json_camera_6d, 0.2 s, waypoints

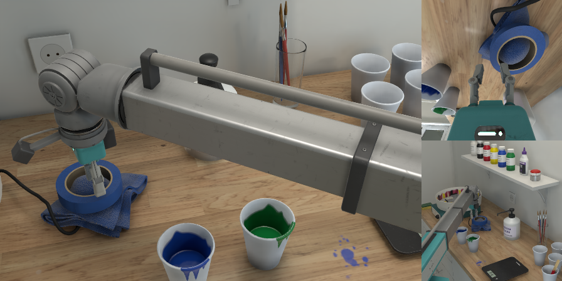R -187 66 799, 1 76 65, -48 -57 67, 29. Camera 1584, -1 -76 -65
{"arm": {"position": [-0.187, 0.066, 0.799], "rotation": [-0.878, 0.317, -0.359, -0.479, -0.568, 0.669], "gripper": 0.029}}

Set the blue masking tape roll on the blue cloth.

{"arm": {"position": [-0.179, 0.066, 0.800], "rotation": [-0.878, 0.317, -0.359, -0.479, -0.568, 0.670], "gripper": 0.029}}
